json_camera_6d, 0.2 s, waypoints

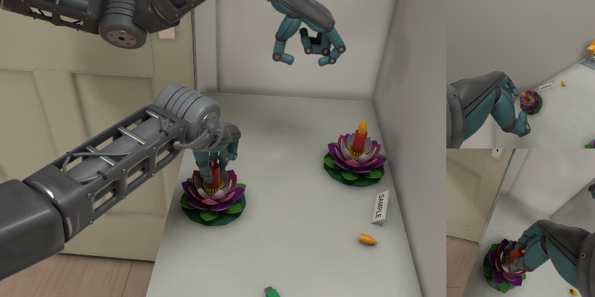R -19 39 831, 0 77 64, 44 -57 69, 15, tips 15 31 124, 24 62 125, 6 62 125, -10 42 57. L 143 -143 801, -1 80 60, -99 -7 8, 25, tips 16 -19 107, 16 -75 107, 6 -43 74, -10 -40 66. Base. Camera 647, 0 -77 -64
{"right": {"position": [-0.019, 0.039, 0.831], "rotation": [-0.899, -0.280, 0.335, 0.437, -0.574, 0.692], "gripper": 0.015, "thumb": [0.015, 0.031, 0.124], "index": [0.024, 0.062, 0.125], "middle": [0.006, 0.062, 0.125], "ring": [-0.010, 0.042, 0.057]}, "left": {"position": [0.143, -0.143, 0.801], "rotation": [-0.103, 0.592, -0.799, -0.995, -0.066, 0.080], "gripper": 0.025, "thumb": [0.016, -0.019, 0.107], "index": [0.016, -0.075, 0.107], "middle": [0.006, -0.043, 0.074], "ring": [-0.010, -0.040, 0.066]}, "base": [0.000, 0.000, 0.000]}

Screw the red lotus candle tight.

{"right": {"position": [-0.019, 0.044, 0.833], "rotation": [-0.689, -0.464, 0.556, 0.724, -0.440, 0.531], "gripper": 0.001, "thumb": [0.017, 0.055, 0.115], "index": [0.022, 0.049, 0.121], "middle": [0.006, 0.051, 0.120], "ring": [-0.010, 0.042, 0.056]}, "left": {"position": [0.143, -0.144, 0.801], "rotation": [-0.103, 0.593, -0.799, -0.995, -0.066, 0.080], "gripper": 0.025, "thumb": [0.016, -0.020, 0.107], "index": [0.016, -0.075, 0.107], "middle": [0.006, -0.044, 0.074], "ring": [-0.010, -0.040, 0.065]}, "base": [0.000, 0.000, 0.000]}
